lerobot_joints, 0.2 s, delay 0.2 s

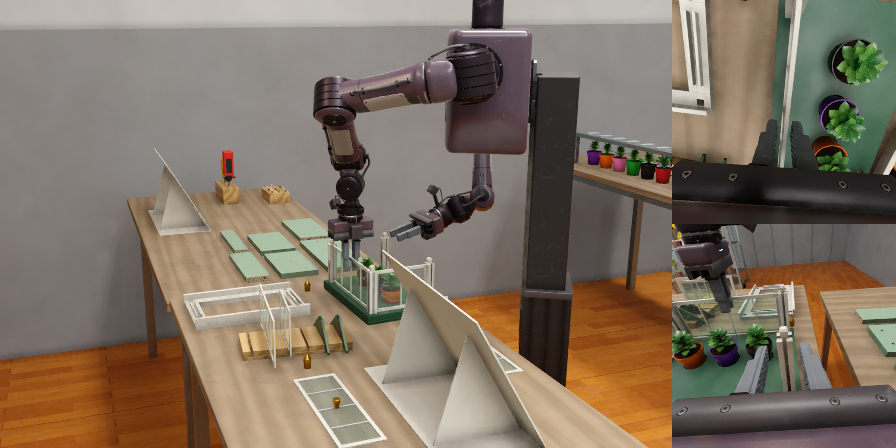R joints 5 70 -98 93 63 23 56, 294 -276 137, 78 56 -26, 59 -81 0, 34. L joints 81 -5 -124 80 -56 -4 122, 382 -54 114, 0 0 -100, -81 -58 0, 15. Torso joints 920. Base. Camera -29 1832 732, 22 -94 -26, -97 -23 -1
{"right_j1.pos": 5.2, "right_j2.pos": 69.6, "right_j3.pos": -97.9, "right_j4.pos": 92.5, "right_j5.pos": 63.0, "right_j6.pos": 23.2, "right_j7.pos": 56.1, "right_grip.pos": 31, "left_j1.pos": 80.5, "left_j2.pos": -4.8, "left_j3.pos": -124.1, "left_j4.pos": 80.1, "left_j5.pos": -55.7, "left_j6.pos": -4.1, "left_j7.pos": 122.2, "left_grip.pos": 13, "t1.pos": 919.9, "forward.pos": 0.0, "left.pos": 0.0, "turn_left.pos": 0.0}

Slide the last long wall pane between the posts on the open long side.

{"right_j1.pos": 5.2, "right_j2.pos": 70.3, "right_j3.pos": -97.9, "right_j4.pos": 93.4, "right_j5.pos": 63.0, "right_j6.pos": 23.3, "right_j7.pos": 55.8, "right_grip.pos": 31, "left_j1.pos": 83.8, "left_j2.pos": -3.1, "left_j3.pos": -121.0, "left_j4.pos": 84.6, "left_j5.pos": -58.9, "left_j6.pos": -3.6, "left_j7.pos": 124.0, "left_grip.pos": 15, "t1.pos": 919.9, "forward.pos": 0.0, "left.pos": 0.0, "turn_left.pos": 0.0}
